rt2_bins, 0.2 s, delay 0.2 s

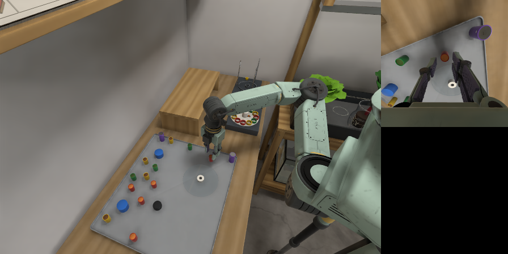R 597 -17 69, 0 0 -100, -100 -1 0, 35. Base. Camera 295 427 762, 49 -51 -71, -74 -67 -3

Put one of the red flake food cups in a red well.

0 128 128 124 128 128 128 180 128 128 128
